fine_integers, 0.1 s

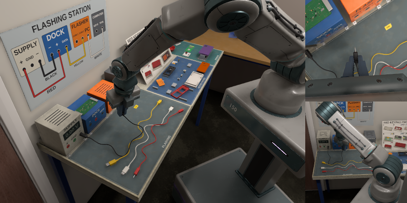R 521 -265 92, 3 -18 -98, -99 -17 0, 9. Base. Camera 717 326 666, -37 -67 -64, -89 44 5
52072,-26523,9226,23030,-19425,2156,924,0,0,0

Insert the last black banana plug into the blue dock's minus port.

55177,-26239,8691,24697,-17449,2383,27,4,0,1
